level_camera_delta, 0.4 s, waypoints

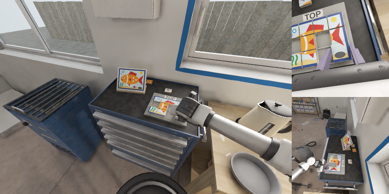R 191 458 378, 20 81 56, 94 0 -34, 49. Base. Camera 1467, 0 66 75, 100 0 0

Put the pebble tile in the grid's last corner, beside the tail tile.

R500505501500500500490
